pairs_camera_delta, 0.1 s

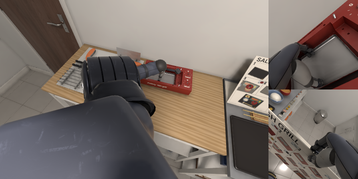R 462 437 79, -19 48 86, 89 45 -5, 0, tips 15 39 125, 22 54 125, 5 50 127, -13 48 122, -27 50 109. L 184 -94 863, 0 56 83, -30 79 -53, 75, tips 15 -2 124, 23 -92 126, 6 -92 125, -10 -40 66, -22 -39 59. Base. Head 73 56. Camera 694, 0 -56 -83

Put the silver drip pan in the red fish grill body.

R: position x=+0 y=-1 z=-1 thumb thumb_x=-1 thumb_y=+14 thumb_z=-5 index index_x=-1 index_y=-8 index_z=-3 middle middle_x=+0 middle_y=-5 middle_z=-2 ring ring_x=+1 ring_y=-1 ring_z=+0 little little_x=+0 little_y=+0 little_z=+0 | L: position x=+0 y=+0 z=+0 grip=+1 thumb thumb_x=+0 thumb_y=+1 thumb_z=+0 index index_x=+0 index_y=+0 index_z=+0 middle middle_x=+0 middle_y=+0 middle_z=+0 ring ring_x=+0 ring_y=+0 ring_z=+0 little little_x=+0 little_y=+0 little_z=+0 | base forward=+0 left=+0 turn_left=+0.0 | head pan=-0.1 tilt=+0.0
